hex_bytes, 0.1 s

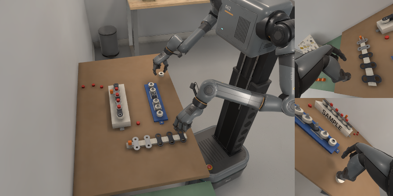R 67 953 1248, 0 100 2, -96 0 -29, 30, tips 17 14 123, 26 78 125, 6 44 74, -13 40 67. L 153 856 698, 0 100 0, 82 0 58, 27, tips 17 -16 123, 26 -76 125, 6 -44 74, -13 -40 66. Base. Camera 1012, -1 69 72, 100 2 0

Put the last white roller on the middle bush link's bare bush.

7897AE83E80C8037CBAFF800800800800800800800800800800800800800800800800800800B75800800800800800800800800800800800800800800800
